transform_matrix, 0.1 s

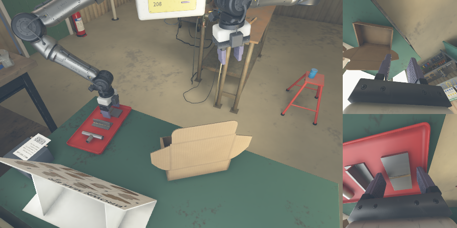R 246 -338 864, 0 0 -100, -86 50 0, 74. L 503 104 1250, 0 14 -99, -1 99 14, 40. Base. Camera 1081 -188 1605, -71 13 -70, 18 98 -1
right matrix: -0.505 -0.863 -0.003 0.246 -0.863 0.505 -0.001 -0.338 0.002 0.002 -1.000 0.864; gripper: 0.074
left matrix: -1.000 -0.013 -0.002 0.503 -0.013 0.990 0.139 0.104 0.000 0.139 -0.990 1.250; gripper: 0.040
base: 0.000 0.000 0.000

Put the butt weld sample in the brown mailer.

right matrix: -0.505 -0.863 -0.002 0.246 -0.863 0.505 -0.002 -0.339 0.002 0.001 -1.000 0.860
left matrix: -1.000 -0.013 -0.002 0.503 -0.013 0.990 0.138 0.103 0.000 0.138 -0.990 1.250
